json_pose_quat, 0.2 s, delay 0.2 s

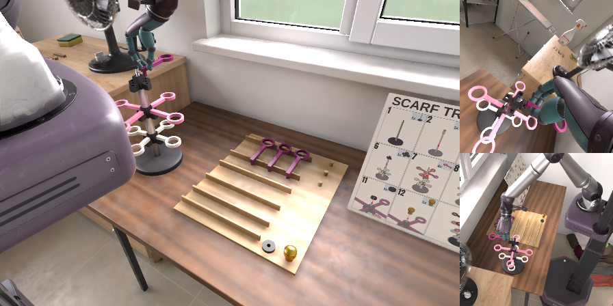R 409 360 302, -3 1 -100, -30 95 1, 7, tips 15 35 124, 24 57 126, 6 58 125, -10 43 56, -22 41 51. Base. Camera 51 -325 563, 55 57 -61, 70 -71 -3
{"arm": {"position": [0.409, 0.360, 0.302], "rotation": [0.014, 0.154, -0.988, -0.005], "gripper": 0.007, "thumb": [0.015, 0.035, 0.124], "index": [0.024, 0.057, 0.126], "middle": [0.006, 0.058, 0.125], "ring": [-0.010, 0.043, 0.056], "little": [-0.022, 0.041, 0.051]}, "base": [0.000, 0.000, 0.000]}

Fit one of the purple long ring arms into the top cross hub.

{"arm": {"position": [0.410, 0.359, 0.298], "rotation": [0.013, 0.146, -0.989, -0.015], "gripper": 0.000, "thumb": [0.018, 0.049, 0.120], "index": [0.022, 0.050, 0.123], "middle": [0.005, 0.051, 0.122], "little": [-0.021, 0.041, 0.051]}}
